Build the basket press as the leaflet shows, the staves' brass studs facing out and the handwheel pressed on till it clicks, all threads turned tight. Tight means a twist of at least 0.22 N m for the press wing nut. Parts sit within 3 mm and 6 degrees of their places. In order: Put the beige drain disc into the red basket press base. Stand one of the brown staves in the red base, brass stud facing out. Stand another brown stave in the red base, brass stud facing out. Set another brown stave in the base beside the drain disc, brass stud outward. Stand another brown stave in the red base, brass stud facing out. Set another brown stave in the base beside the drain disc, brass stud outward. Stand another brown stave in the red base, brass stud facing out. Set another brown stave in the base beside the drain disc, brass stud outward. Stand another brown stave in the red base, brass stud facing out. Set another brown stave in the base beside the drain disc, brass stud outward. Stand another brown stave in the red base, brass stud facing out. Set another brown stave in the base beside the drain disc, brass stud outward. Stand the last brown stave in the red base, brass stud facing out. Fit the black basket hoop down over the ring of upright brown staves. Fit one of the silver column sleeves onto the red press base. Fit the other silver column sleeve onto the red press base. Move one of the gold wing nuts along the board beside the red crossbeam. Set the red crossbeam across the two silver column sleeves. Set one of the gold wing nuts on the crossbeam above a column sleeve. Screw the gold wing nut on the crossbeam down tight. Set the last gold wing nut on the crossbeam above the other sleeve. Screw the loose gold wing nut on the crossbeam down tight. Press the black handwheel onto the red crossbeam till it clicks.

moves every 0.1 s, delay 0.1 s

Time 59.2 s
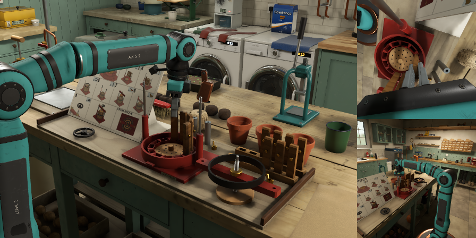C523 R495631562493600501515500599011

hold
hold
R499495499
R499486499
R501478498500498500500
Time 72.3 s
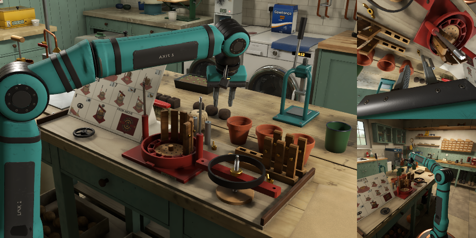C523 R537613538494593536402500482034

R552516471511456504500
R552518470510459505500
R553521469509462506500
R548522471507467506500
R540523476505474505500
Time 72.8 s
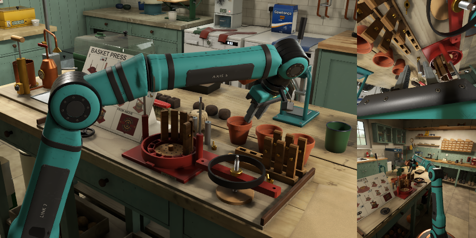C523 R556620528469587538423501436034

R527520484503483503500
R514517492501491502500
R505511496
hold
R499502500
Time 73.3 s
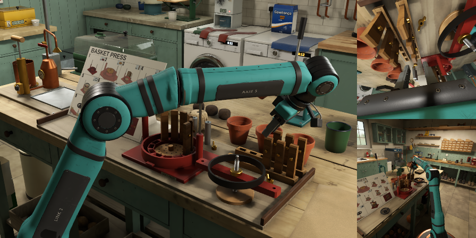C523 R565628522459584534437501422034

hold
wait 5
R498498501
hold
hold
R497505503500499499500
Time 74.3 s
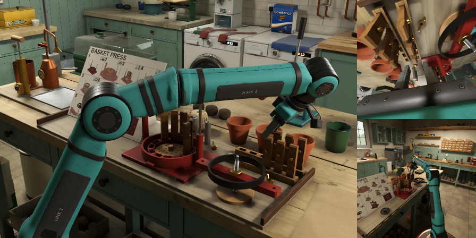C523 R565628522459585534437500422034

R497512504
R497519504
R498520502
R498517501
R498512501500500500466
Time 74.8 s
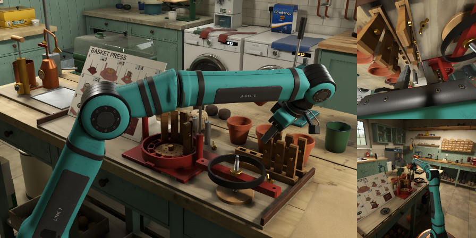C523 R565634523459585533438501422034

hold
hold
R499501500
R499500500
R499491500
R499478500
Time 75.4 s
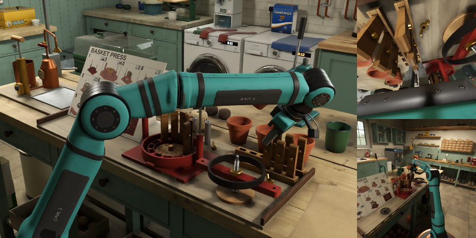C523 R565636523459585534438501422011

R499461501500500497500
R497449501501501496500
R489447505500505498500
R478449509500510501500
R462454516499517503500
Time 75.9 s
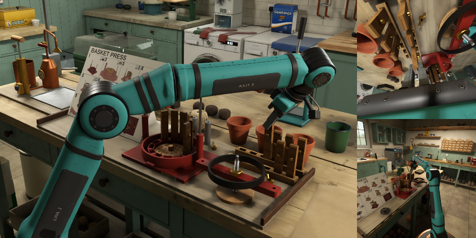C523 R564621524462586535436502424011

R449457522500524502500
R440460525500529501500
R436463527501533500500
R437468527501536500500
R438472527501537500500
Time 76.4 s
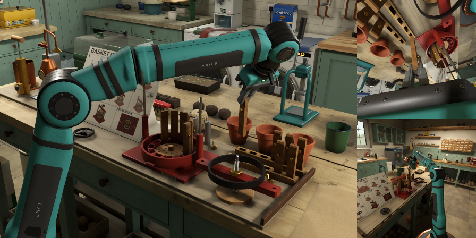C523 R544605533474585546413500450011

R438474526500538500500
R438476525500538500500
R437478525501539499500
R437480525501539499500
R436481525501538499500
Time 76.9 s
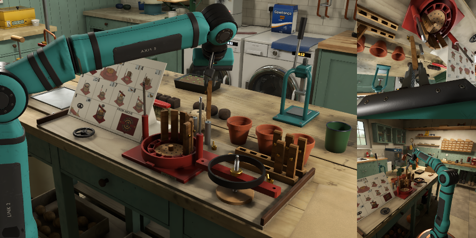C523 R519596543500585553400500501011

R435483524501537500500
R433486525501535500500
R431490524500533500500
R435496522500528500500
R443504519501522500500
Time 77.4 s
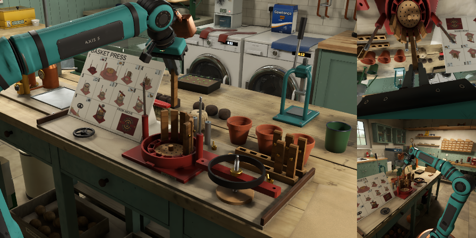C523 R491590554527585545414500551011

R460518513501515500500
R476531508501509500500
R489548503
R496562501
R498567500
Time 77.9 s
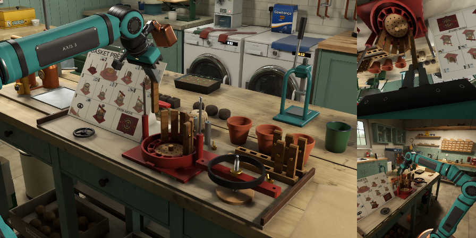C523 R481601558533584542422500563011

R498564499
R498550499
R499535499
R499518499
R499508499
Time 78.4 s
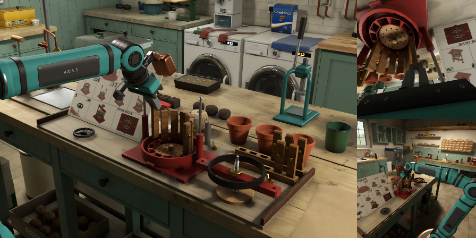C523 R481623558533584542422500563011

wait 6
R500499499
hold
hold
hold
hold
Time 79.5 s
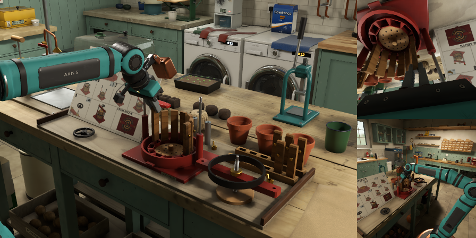C523 R481624558533584542422500563011

R500498499
R501499499
R501501499
R501503499
R500505499
R499506499
R499506499
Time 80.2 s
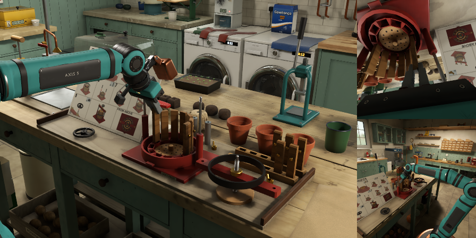C523 R481625558533584542422500563011

R499506499
R499506499
R499507500
R499506500
R499506500
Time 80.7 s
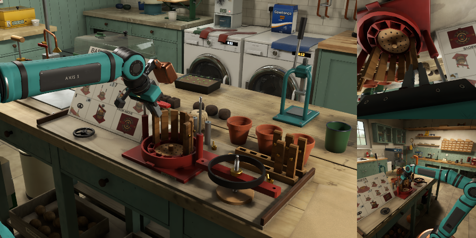C523 R481628558533584542422499563011

R499506499
R499506499
hold
hold
hold
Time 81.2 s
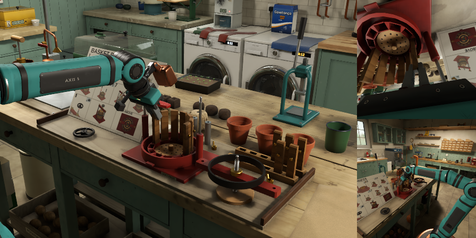C523 R481630558533584542422500563011

R499499500500500500500
hold
hold
R499499499
R499499499500500500511
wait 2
R500491499
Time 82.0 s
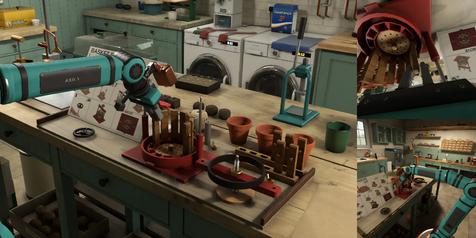C523 R481630558533584542422500563022

R500482499
R502471498499502500500
R506464498499504500500
R520463494498508502500
R538467490496514503500
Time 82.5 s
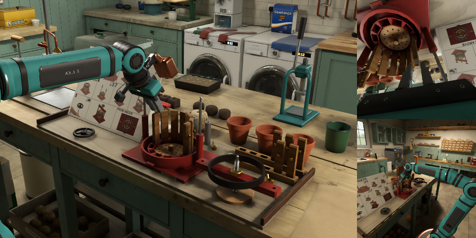C523 R482622557534585540424500564022

R555475485495520506500
R566482481494526507512
R570488479494531509500
R571492478493534510500
R570496479494535511500
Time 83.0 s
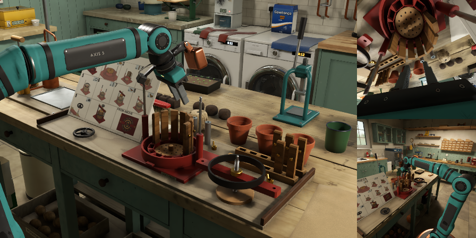C523 R505613551536590524447499584034

R569498479495536511500
R568500480496537512500
R567502480497538512500
R566504481498538513500
R566506481500537513500
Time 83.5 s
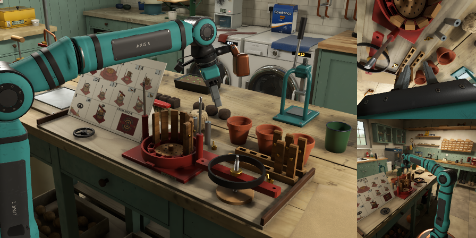C523 R532613544526597503494499600034

R566507482501536513500
R567509483503535512500
R568513483503533511500
R568516484504531510500
R562522485504527508500
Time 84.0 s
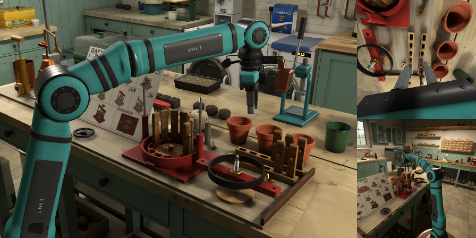C523 R559617537508600497541499591034

R552526488504522507500
R535527492503515504500
R519523496
R506515499
R500507500500501500500
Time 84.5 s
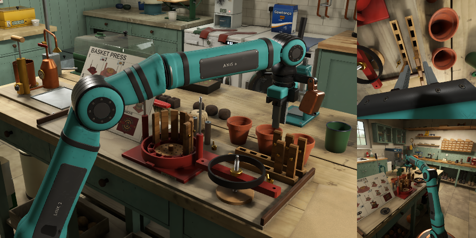C523 R576627533500600501563499578034

hold
hold
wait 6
R499505502
R499512503
R499518503499500500500
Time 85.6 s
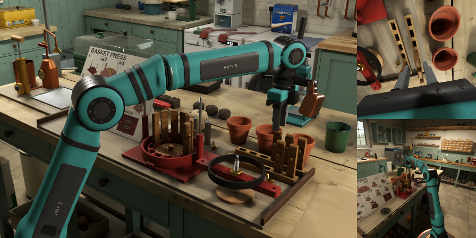C523 R576628533500600501563499578034

R498520502
R498517501
R498512501500500500466
R499507500
hold
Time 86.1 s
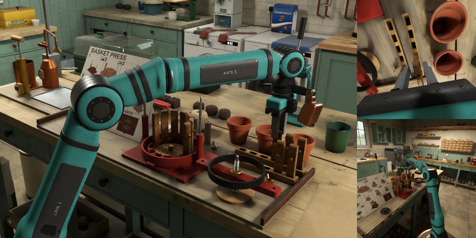C523 R576636534500600500563500578034

R499500500
R499498500
R499489500
R498477500
R492459501500502499500
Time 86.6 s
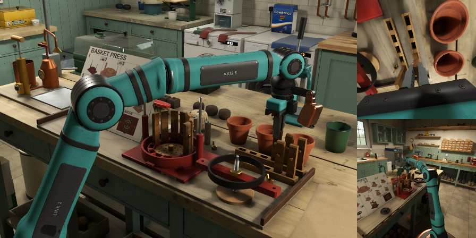C523 R576634534500600500563500578011

R483446502500506500500
R467439505500510500500
R452439507500514500500
R439445509500518500500
R431451510500520500500
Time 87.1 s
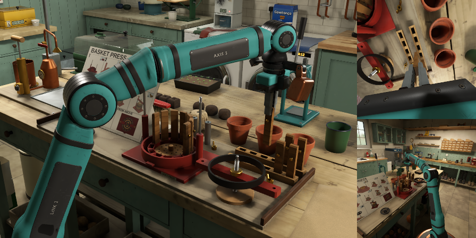C523 R566615536500600500571500570011

R426458510500522500500
R424464511500523500500
R422468511500525500500
R421471511501525501500
R420475511501525501500
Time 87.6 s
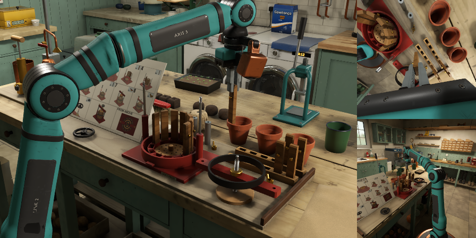C523 R537600540501600500590499545011

R419479511501525501500
R418484512500525501500
R417489512500524501500
R417496512500523501500
R418504512501522500500
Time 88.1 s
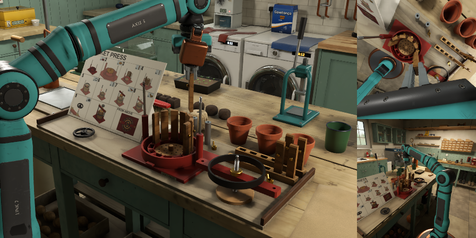C523 R502593545500600500600500509011

R423517511501519500500
R433531510501516500500
R452548507500512501500
R471560504500509501500
R486565502
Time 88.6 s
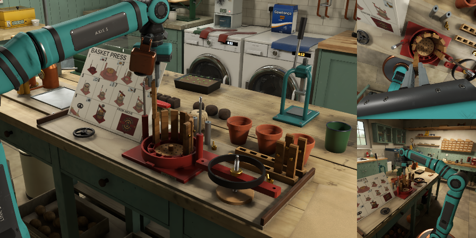C523 R478603549501600500599499488011

R494562500
R497549499
R499534499
R499518499
hold
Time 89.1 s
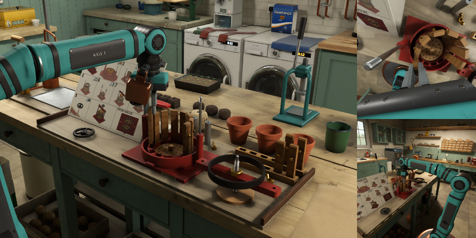C523 R476625549500600500599500485011

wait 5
R500499499
R500499498
hold
hold
R499499499
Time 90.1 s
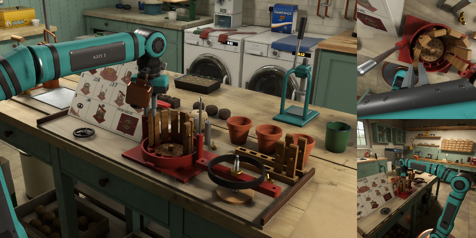C523 R476625549500600500599500485011

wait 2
R499500499
R499502499
R499504499
R499505500
R499505500
R499505500
